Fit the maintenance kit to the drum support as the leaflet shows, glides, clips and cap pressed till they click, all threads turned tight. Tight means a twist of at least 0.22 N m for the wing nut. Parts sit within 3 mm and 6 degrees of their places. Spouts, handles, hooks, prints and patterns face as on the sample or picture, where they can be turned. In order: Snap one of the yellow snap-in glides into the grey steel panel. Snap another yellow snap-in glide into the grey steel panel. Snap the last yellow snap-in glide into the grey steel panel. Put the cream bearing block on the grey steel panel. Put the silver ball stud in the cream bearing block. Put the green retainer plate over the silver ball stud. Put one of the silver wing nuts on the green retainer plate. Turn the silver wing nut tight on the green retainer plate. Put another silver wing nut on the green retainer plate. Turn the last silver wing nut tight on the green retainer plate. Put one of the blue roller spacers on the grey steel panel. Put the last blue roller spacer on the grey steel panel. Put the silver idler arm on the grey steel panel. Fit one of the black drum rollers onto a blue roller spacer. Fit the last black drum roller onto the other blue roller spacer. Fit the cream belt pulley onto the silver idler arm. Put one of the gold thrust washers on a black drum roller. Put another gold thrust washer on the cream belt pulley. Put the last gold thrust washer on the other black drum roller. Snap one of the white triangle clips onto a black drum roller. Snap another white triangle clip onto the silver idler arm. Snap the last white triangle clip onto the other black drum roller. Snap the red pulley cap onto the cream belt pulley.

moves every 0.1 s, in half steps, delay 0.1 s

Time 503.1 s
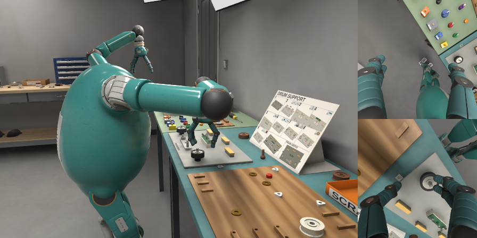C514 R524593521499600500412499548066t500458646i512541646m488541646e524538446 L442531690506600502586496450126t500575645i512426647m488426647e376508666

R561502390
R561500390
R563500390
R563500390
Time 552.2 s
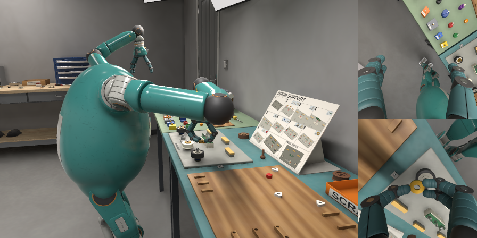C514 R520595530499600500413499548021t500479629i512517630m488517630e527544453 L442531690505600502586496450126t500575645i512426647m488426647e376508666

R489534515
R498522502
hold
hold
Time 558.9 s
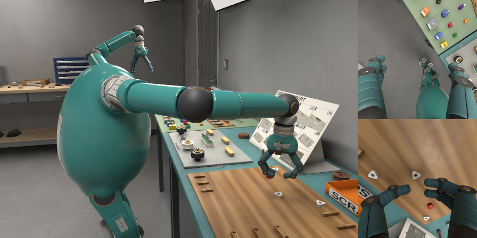C514 R577603456498600501410497543025t500479629i512520630m488520630e509535428 L442531689506600502586496450126t500575645i512426647m488426647e376508666

R500528500
hold
hold
hold
hold
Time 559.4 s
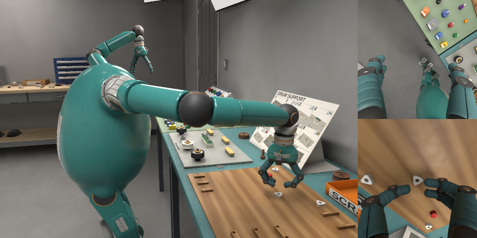C514 R577608456498600501410498543025t500479629i512520630m488520630e510538428 L442531689506600502586496450126t500575645i512426647m488426647e376508666

R500522500
R500542500498498500500
R498542500
R498528500
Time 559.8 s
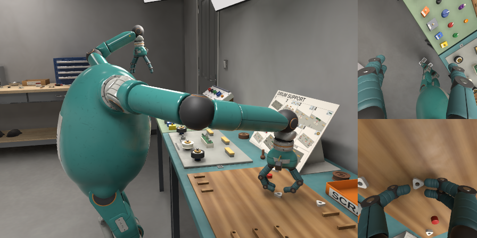C514 R577614456498600500409498542025t500479629i512520630m488520630e510540429 L442531689506600502586496450126t500575645i512426647m488426647e376508666

R500512500
hold
hold
Rt500505500i500496500m500496500
Ri500495500
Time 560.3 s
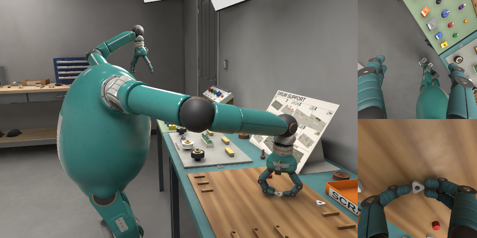C514 R577616456498600500409498542025t500479629i512520630m488520630e510542429 L442531689506600502586496450126t500575645i512426647m488426647e376508666

Rt500505500m500495500
Rt500503500i500495500m500495500
Rt500502500i500495500m500495500
Rt500502500i500495500m500495500
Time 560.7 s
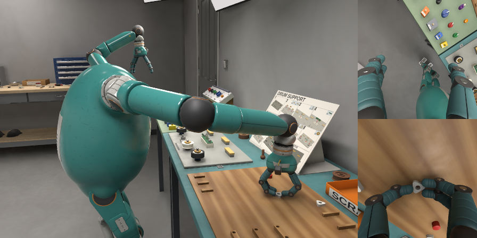C514 R577616456498600500409498542014t500484629i512515631m488515630e510542429 L442531689506600502586496450126t500575645i512426647m488426647e376508666

Rt500503500i500495500m500495500
Rt500498500i500495500m500501500
R500502500i500494500
Ri500494499m500501499
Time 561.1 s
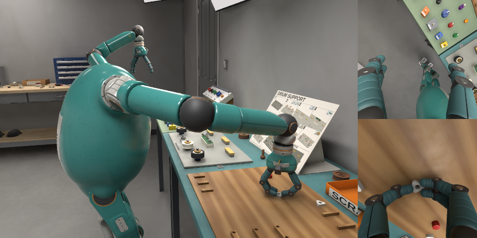C514 R577616456498600500409498542012t500483630i512511632m488513631e510542429 L442531689506600502586496450126t500575645i512426647m488426647e376508666

Ri500494499
Rt500504499i500499498m500498499
Rt500506498i500498498m500496499
Rt500508497i500497497m500495498
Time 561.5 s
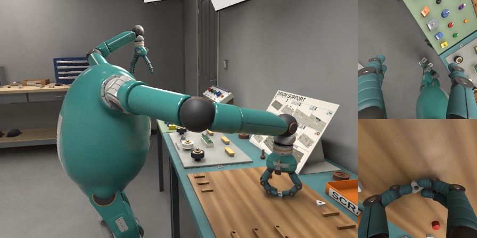C514 R577616456498600500409498542012t500483630i512509631m488514630e510542429 L442531689506600502586496450126t500575645i512426647m488426647e376508666

Rt500505498i500497498m500496499
Rm500496498
Rt500505498i500495497m500495498
Rt500506497i500494497m500495497
hold
R500500500m500495497
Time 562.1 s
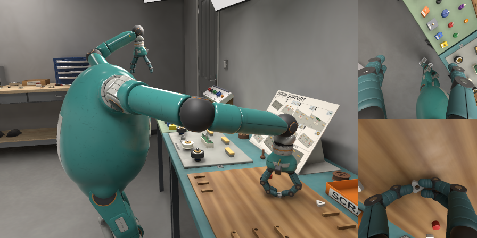C514 R577616456498600500409498542011t500484630i512510631m488513631e510542429 L442531689506600502586496450126t500575645i512426647m488426647e376508666

R500490500
R500474500
R500450500t500504498i500495497m500497499
R498430502500502500500
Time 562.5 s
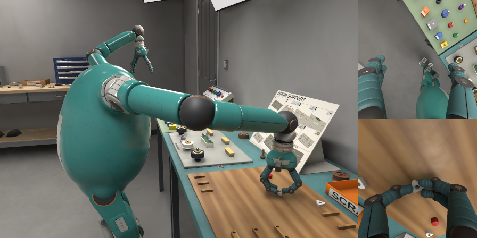C514 R577613456498600500409498542011t500484630i512510632m488513630e510541429 L442531689505600502586496450126t500575645i512426647m488426647e376508666

R487412515500508500500
R473406534500512500500
R449436563500514502500
R431472588502514502500t500505498m500496498
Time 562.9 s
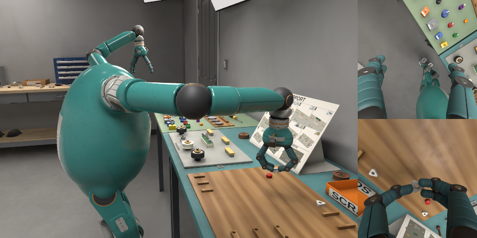C514 R573594461499600500412499548011t500484630i512510632m488513631e508533427 L442531689506600502586496450126t500575645i512426647m488426647e376508666

R422492599500514502500t500506497i500494496
R420498599500514502500m500495498
R420500599502514500500
R420500599502516500500
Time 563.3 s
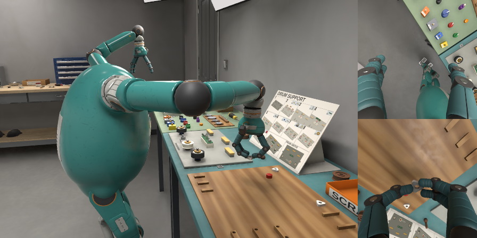C514 R557593482498600500417499556011t500484630i512510632m488513631e507530426 L442531689505600502586496450126t500575645i512426647m488426647e376508666

R420500599500516502500
R420502599500514502500i500495497m500496498
R422502599500514502500t500505498m500497498e544524548
R420500599500516502500
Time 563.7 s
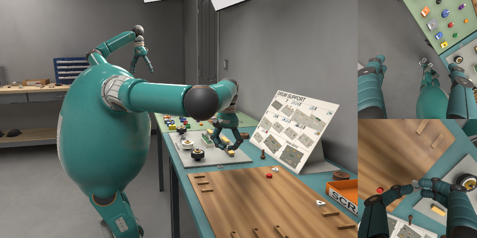C514 R540593503499600500424499565011t500484630i512510632m488513631e513535432 L442531689505600502586496450126t500575645i512426647m488426647e376508666

R422498597502516502500
R422502597502516502500
R429510586500514502500
R442522571500512500500
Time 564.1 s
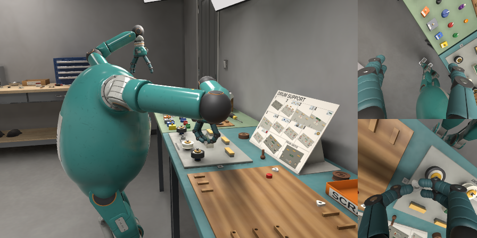C514 R523593525499600501432499573011t500484630i512510632m488513630e524541447 L442531689505600502586496450126t500575645i512426647m488426647e376508666

R466530543
R485532517
R496522502
R500508500
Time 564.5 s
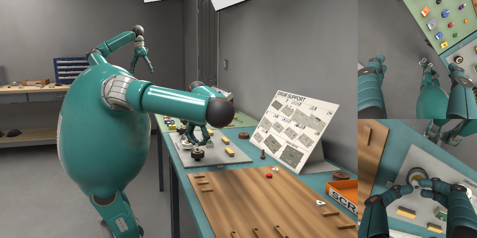C514 R517599533499600501435499576011t500484630i512510632m488513630e529548459 L442531689505600502586496450126t500575645i512426647m488426647e376508666

R502502500
hold
hold
hold
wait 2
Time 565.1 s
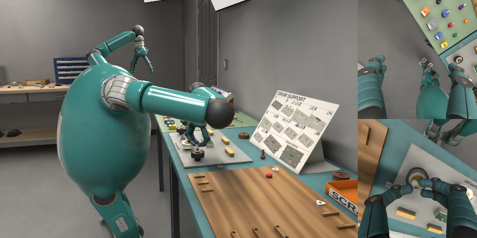C514 R517600533499600501435499576011t500484630i512510632m488513630e529548458 L442531689506600502586496450126t500575645i512426647m488426647e376508666

hold
R500502500500504496500
R498506502497506490500
R496510502497506488500
R498510502
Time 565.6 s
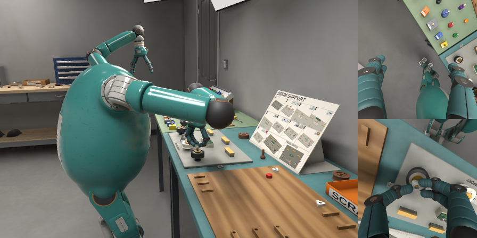C514 R517600533504600500437503578011t500484630i512510632m488513630e529549459 L442531689506600502586496450126t500575645i512426647m488426647e376508666

R500510500
R500512500
R500512500
R500512500t500506496
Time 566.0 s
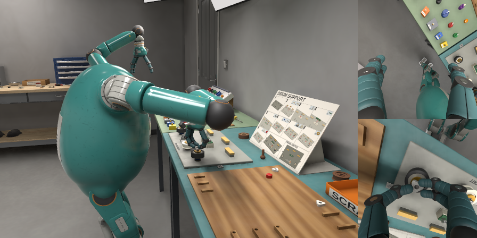C514 R517603533505600499438504578011t500483630i512510631m488513630e529550460 L442531689506600502586496450126t500575645i512426647m488426647e376508666

R500512498t500505496i500496498
R500512498t500506496
R500514498i500495498m500496498
R500498500t500507497i500494498
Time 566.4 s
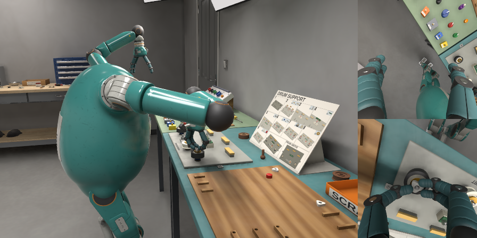C514 R517604533506600500438504578011t500483629i512510630m488513630e529551460 L441531689506600502586496450126t500575645i512426647m488426647e376508666

Ri500495498
Ri500494498m500495498
hold
hold
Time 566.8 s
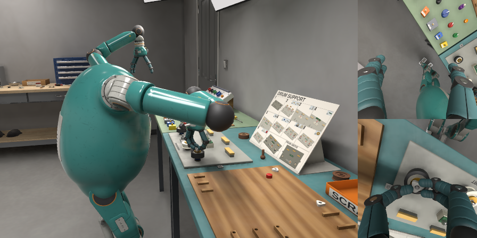C514 R517604533505600499438504578011t500484630i512510631m488513630e529551460 L442531689505600502586496450126t500575645i512426647m488426647e376508666

hold
R500506498t500511494i500491495m500492496
R500512498t500517489i500486491m500487492
R500516498t500521485i500482489m500483490
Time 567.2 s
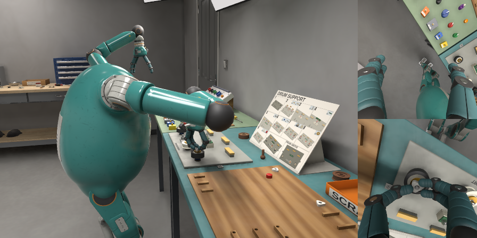C514 R517604533505600500438504578011t500484630i512510631m488513630e529551460 L441531689506600502586496450126t500575645i512426647m488426647e376508666

R500522498t500523483i500480487m500481488
R500526498t500525481i500478485m500479487
R500530498t500526480i500477484m500478486
R500530498
